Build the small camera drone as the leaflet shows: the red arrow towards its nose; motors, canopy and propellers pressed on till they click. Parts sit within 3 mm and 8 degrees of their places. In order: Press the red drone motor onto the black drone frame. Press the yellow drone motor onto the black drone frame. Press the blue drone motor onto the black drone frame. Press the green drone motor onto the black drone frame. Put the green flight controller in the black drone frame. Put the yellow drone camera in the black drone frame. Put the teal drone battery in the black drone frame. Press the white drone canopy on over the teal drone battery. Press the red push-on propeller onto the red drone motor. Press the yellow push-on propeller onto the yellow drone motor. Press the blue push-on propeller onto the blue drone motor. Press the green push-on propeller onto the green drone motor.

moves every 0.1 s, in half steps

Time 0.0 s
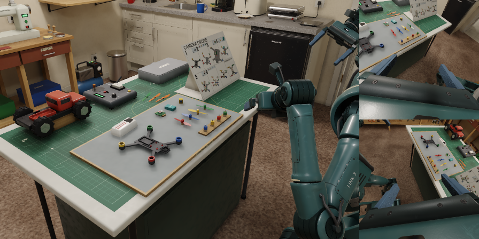C529 R641585529428564474441462571110e718605578 L570604454495559581600500506110e582633368

hold
B500501500
B500503501
B501506503
B502510504
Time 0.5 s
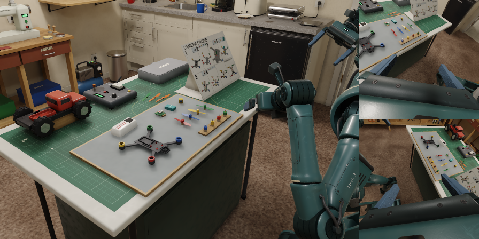C529 R639585529428564474441462571110e717605578 L569604453495559581600500506110e581633366

B502513505
B502516506
B502519507
B503521508
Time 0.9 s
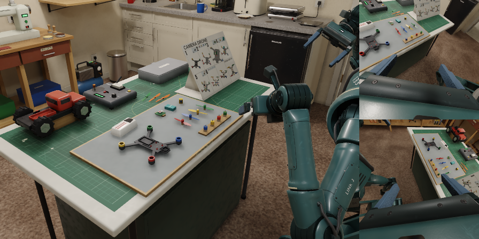C529 R633585523428564473439462570110e709605574 L564604447494559580600500508110e578633360

B503524509
B503526510
B503529510
B504531511
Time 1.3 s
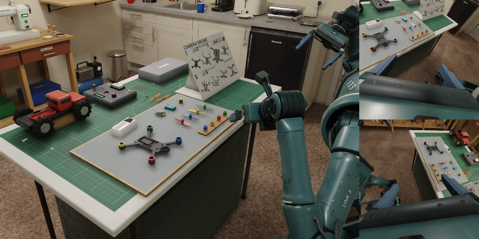C529 R622585515429564471437462568110e697605567 L555604436491559580599500511110e572633350

B504533512
B504534513
B505535514
B505536514
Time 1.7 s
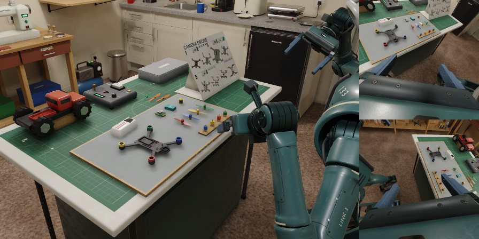C529 R608585503430564468435462565110e680605558 L544604421488559580599500515110e564633336

B505537514
B504538514
B504539515
B505539515
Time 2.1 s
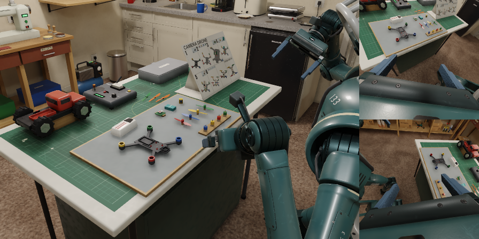C529 R593585489432564465432462563110e663605548 L533604405484559579598500519110e557633320

B505539515
B505538514
B505538514
B504537514
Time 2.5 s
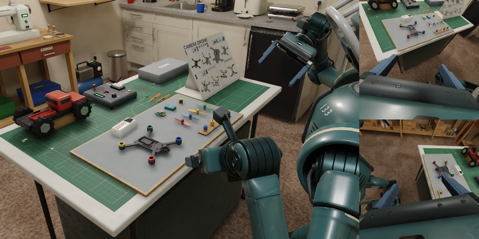C529 R578585474434564462429462559110e645605536 L522604387481559578597500523110e549633304

B504535513
B504534513
B504532512
B504530511
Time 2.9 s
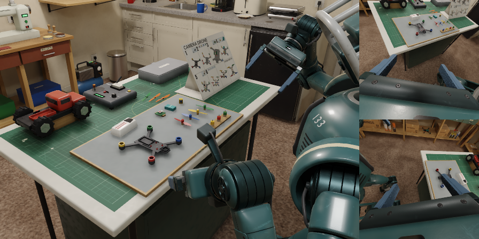C529 R566585460435564459427462557110e631605525 L513604371478559578596500527110e544633289

B504528511
B503526510
B503524509
B503521508
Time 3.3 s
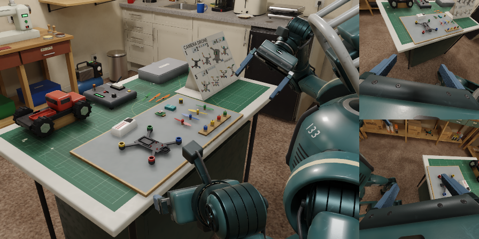C529 R556585449436564457425462554110e619605516 L507604359475559577595500530110e540633278

B503518507
B502515505
B501512504
B501509504
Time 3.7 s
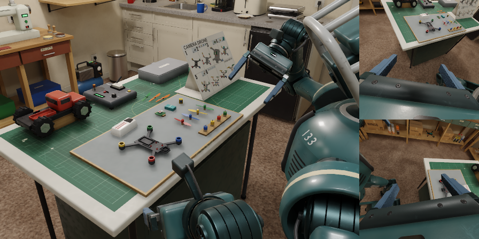C529 R551585443437564456424462553110e613605510 L503604351474559577595500532110e538633271

B501506503
B500503501
hold
hold
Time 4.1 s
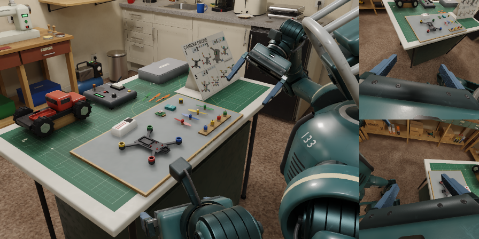C529 R550585441437564456424462553110e611605509 L502604349474559576595500532110e537633269

hold
hold
hold
R495504509499510499460
R488510516496520499460
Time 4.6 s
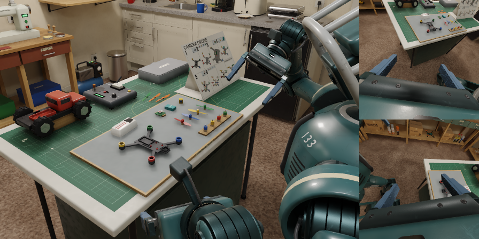C529 R550585442436564457425462555107e612604509 L502604349474559576595500532110e537633269

R481518526493528499460
R476526538491532497460
R471534549491536497460
R468538558491536497460
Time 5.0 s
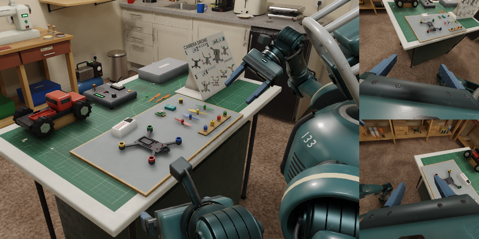C529 R544591450429563469440467573071e620606509 L502604349474559576595500532110e537633269

R468542563493536496467
R471542566493536496500
R474544566493536499500
R477544566493538499500
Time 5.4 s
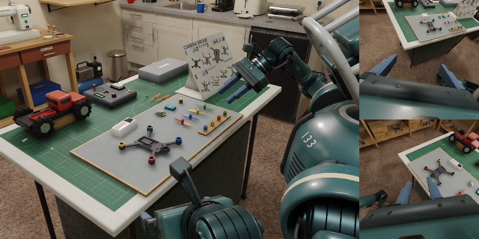C529 R538600464424563486461474588038e631608508 L502604349474559576595500532110e537633269

R481544567493538496500
R484544567491536497500
R488546568491536497500
R491546571493536496500
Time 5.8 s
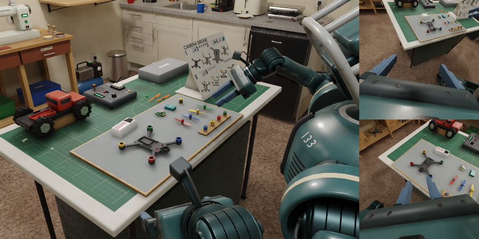C529 R534610479424565503487481597038e638607506 L502604349474559576595500532110e537633269

R495546570494536497500
R498546569493536499500
R501544569491536497500
R505544568493536496500
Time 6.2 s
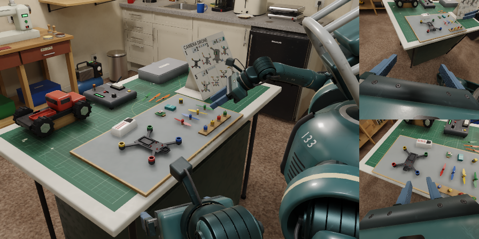C529 R533620494428567519513487598038e642605505 L502604349474559576595500532110e537633269

R510546569493536496500
R512546569491538497500
R517544567491536497500
R518544566493536496500
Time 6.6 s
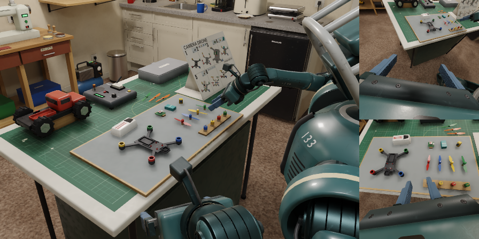C529 R536630509437570533540493592038e643606505 L502604349474559576595500532110e537633269

R522542567494536497500
R524544566493536499500
R526542566491536497500
R531542564493536496500
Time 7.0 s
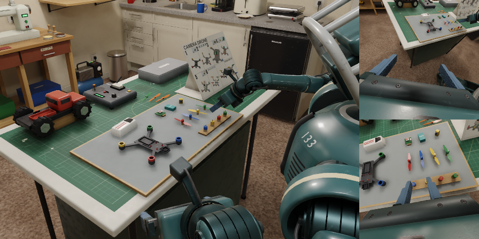C529 R541640524449574544563497578038e644607504 L502604349474559576595500532110e537633269

R532540560493536496500
R530536553491536497500
R526528543491536497500
R522522535493536496500
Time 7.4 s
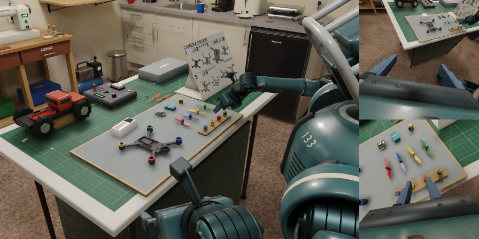C529 R548648536464578551582500558038e642611504 L502604349474559576595500532110e537633269

R518516525494530497500
R513512515496522499500
R507506507499512499500
R503502503499504499500
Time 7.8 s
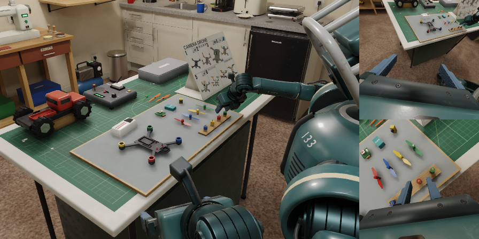C529 R550651539474580554590500543038e639615504 L502604349474559576595500532110e537633269

hold
hold
R493508504
R490518510
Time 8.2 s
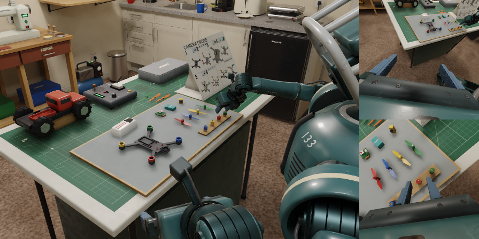C529 R550651540475580554590500543038e638616504 L502604349474559576595500532110e537633269

R488530513
R488534513
R492530509
R497520506
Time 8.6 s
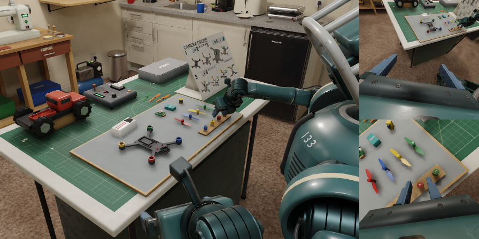C529 R548658543475580554590500543038e636620503 L502604349474559576595500532110e537633269

R500512500
hold
hold
R500500500501500501462
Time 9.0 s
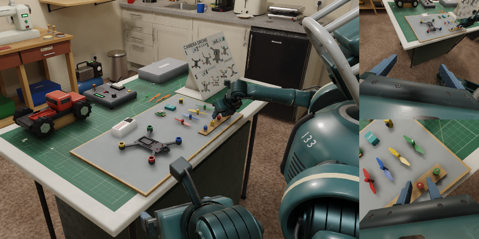C529 R548659543475580554590500543038e636621503 L502604349474559576595500532110e537633269

hold
hold
hold
hold
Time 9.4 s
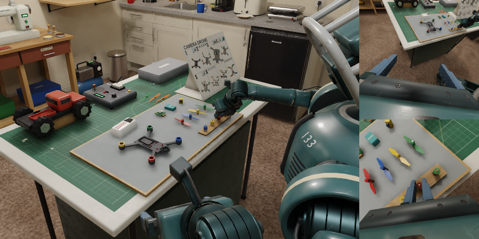C529 R548659543474580554590500543015e636621503 L502604349474559576595500532110e537633269

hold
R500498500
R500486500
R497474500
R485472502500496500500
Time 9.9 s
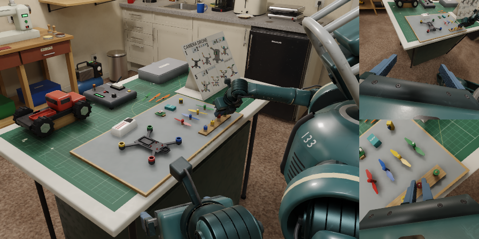C529 R547656543474580554590500543015e636620503 L502604349474559576595500532110e537633269

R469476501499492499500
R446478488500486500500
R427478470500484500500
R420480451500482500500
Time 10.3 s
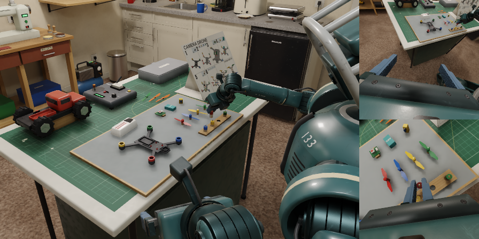C529 R536651540470580551586500551015e626624503 L502604349474559576595500532110e537633269

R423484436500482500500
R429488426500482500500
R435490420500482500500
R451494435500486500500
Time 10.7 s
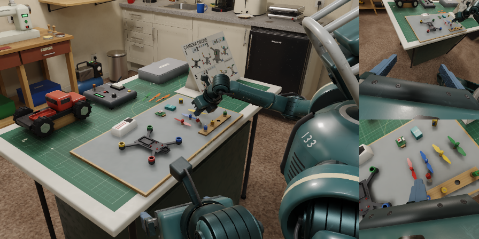C529 R520648524463580547578500562000e612628502 L502604349474559576595500532110e537633269

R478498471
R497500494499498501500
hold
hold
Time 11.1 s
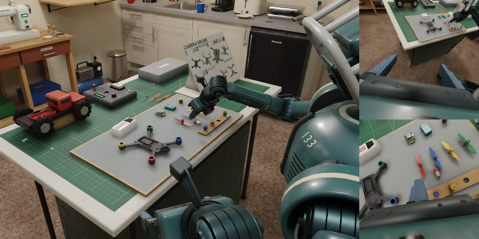C529 R518648520461580545576500565000e609629501 L502604349474559576595500532110e537633269

R507502510496496496532
R518504522491492492500
R528510537488488489500
R534520548487484488500
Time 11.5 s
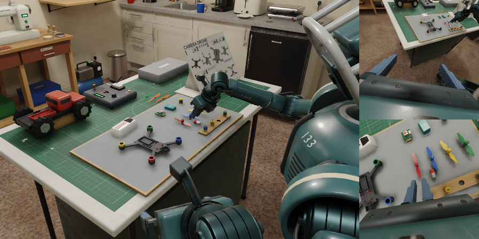C529 R521649525464585539573500569018e612627502 L502604349474559576595500532110e537633269

R534532545485482486500
R530540536487484485500
R519534523490488488500
R510524512491490492500
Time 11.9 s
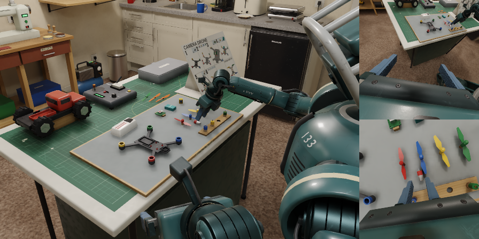C529 R527656533469591526564500577032e616625503 L502604349474559576595500532110e537633269

R504512504494494495500
R501504501
hold
hold
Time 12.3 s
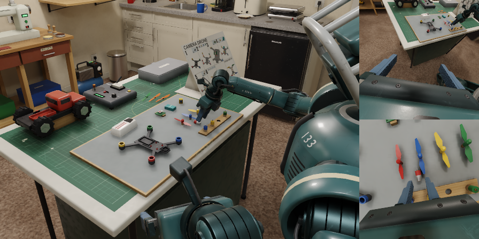C529 R528658534470593523562500579032e615625503 L502604349474559576595500532110e537633269

R500510500
R499518501
R496524504
R495526506
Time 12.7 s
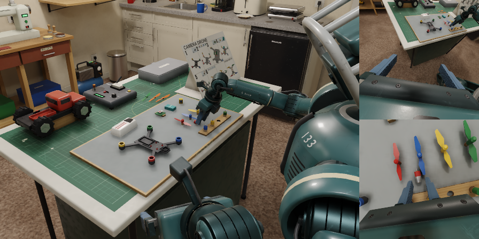C529 R527662534470593523562500578032e615626503 L502604349474559576595500532110e537633269

R496522504
R496514504
hold
hold
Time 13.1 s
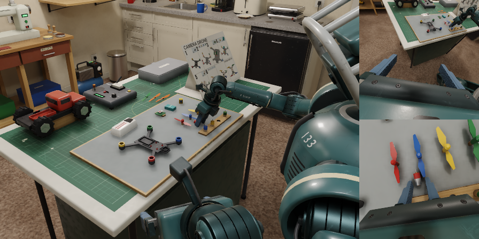C529 R527665535470593523562500578032e614627502 L502604349474559576595500532110e537633269

R500500500500498500468
hold
R500500500
hold
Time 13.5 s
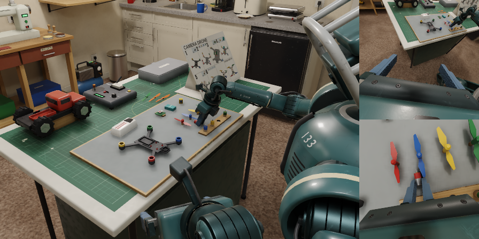C529 R527665535470593523561500579015e614627502 L502604349474559576595500532110e537633269

hold
hold
R501498499
R503488497
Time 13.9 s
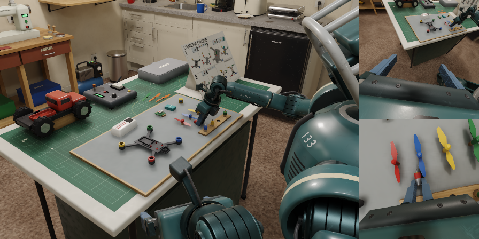C529 R527664535470593523561500579014e615627502 L502604349474559576595500532110e537633269

R505478494500502500500
R503476494500510500500
R498478493500518500500
R491480489500526500500
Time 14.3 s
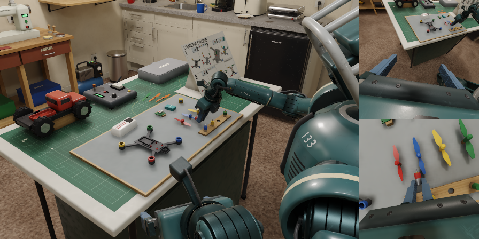C529 R527659533472593526569500573014e614626503 L502604349474559576595500532110e537633269

R487482485500532500500
R481484482501536499500
R475486480501536499500
R469490477499536499500
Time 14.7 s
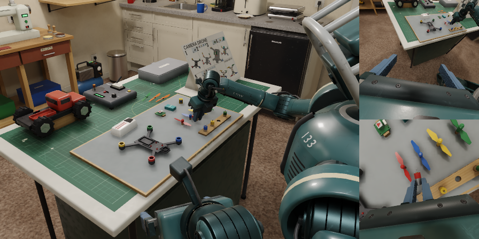C529 R522656529481593532586500552014e606627502 L502604349474559576595500532110e537633269

R467490474500534500500
R465492473500534500500e447490489
R465494473500536500500e449480493
R465498473500536500500e449480491
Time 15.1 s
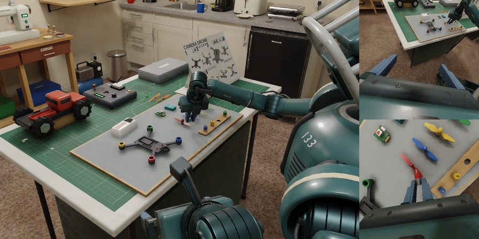C529 R515654523490593536596500527014e594625499 L502604349474559576595500532110e538633269

R465500473500534500500e447482486
R465500473500534500500e447480484
R465504473500534500500e447480481
R467508474500534500500e448480479
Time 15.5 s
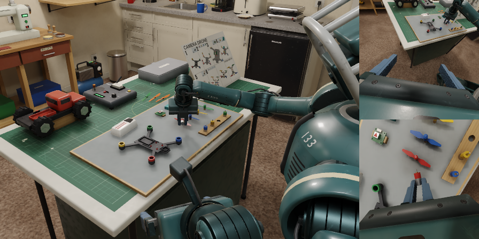C529 R507655518500593537600500501014e582621496 L502604349474559576595500532110e538633269

R469510477500536500500e450478478
R472512480500536500500e454480476
R477512481500534500500e457480476
R482514484500534500500e462482476
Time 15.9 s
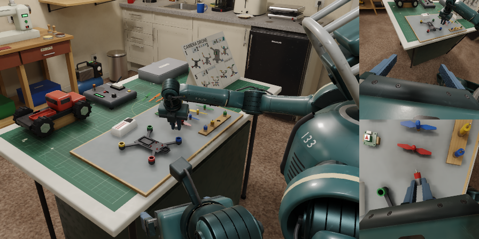C529 R501658513510593536596500474014e571616490 L502604349474559576595500532110e537633269

R487516488501534501500e468484479
R491518492501534501500e470486480
R497514494500534500500e472488480
R500510497500530500500
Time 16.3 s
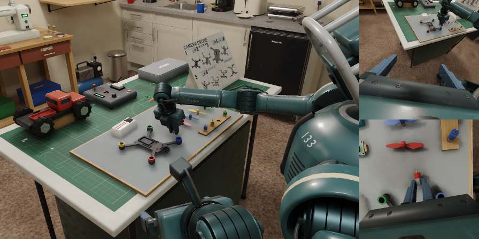C529 R500661512519593532586500449014e565613486 L502604349474559576595500532110e537633269

R500510497500522500500
R500512497500512500500
R500512500
R500512500
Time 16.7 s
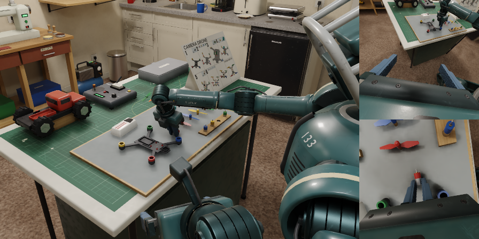C529 R500664512521593531582500443014e562613483 L502604349474559576595500532110e538633269

R500508500
R500504500
hold
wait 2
R500500500500500500512
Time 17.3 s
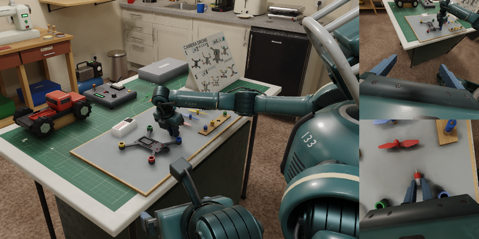C529 R500665512521593531582500443014e563614483 L502604349474559576595500532110e538633269

hold
hold
hold
R500492500
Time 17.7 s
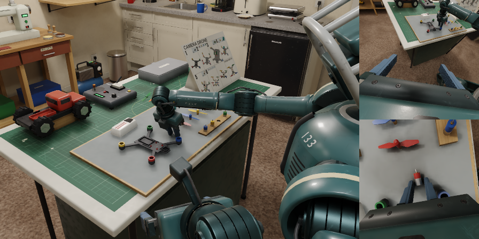C529 R500665512521593531582500443026e563614483 L502604349474559576595500532110e538633269

R500480500
R500476500496500502500
R500484503489500506500
R503492506482500513506
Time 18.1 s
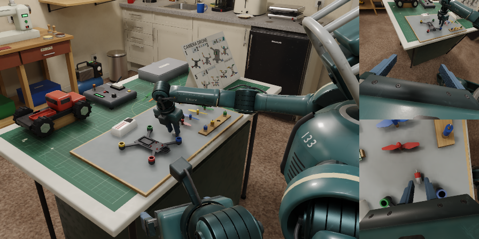C529 R500661512519594527582500443026e563612484 L502604349474559576595500532110e538633269

R504494507477500516500
R504494507472500518500
R503494506471500519500
R504496507472500521500
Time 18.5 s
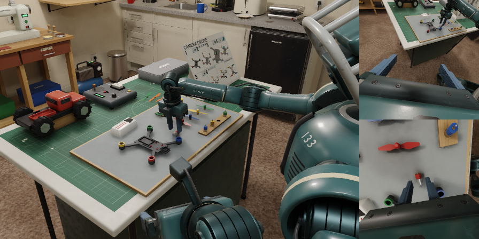C529 R501659513506599508582500443032e570613490 L502604349474559576595500532110e538633269

R504498507474500519500
R504498507474500519500
R503498506472500521500
R503500506471498519500
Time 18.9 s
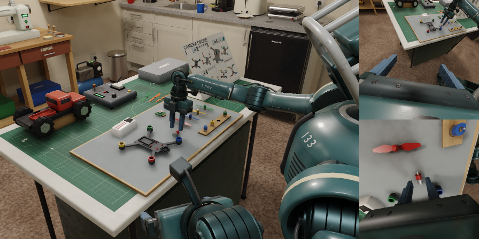C529 R502659514491599488582500443032e576615494 L502604349474559576595500532110e538633269

R503500506472498518500
R502502504472500518500
R502502504474500519500
R502502504475500518500
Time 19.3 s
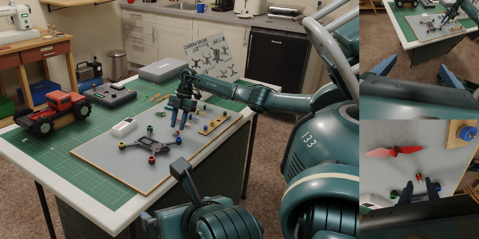C529 R502659516478592467583500444032e579616496 L502604349474559576595500532110e538633269

R501502501479500513500
R501502499486500509500
hold
R500500500
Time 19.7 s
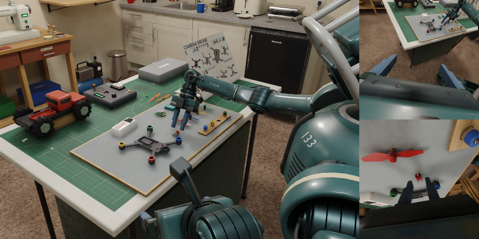C529 R503660516471586457583500444032e580617496 L502604349474559576595500532110e538633269

R499500501500500500500
hold
hold
R500506500
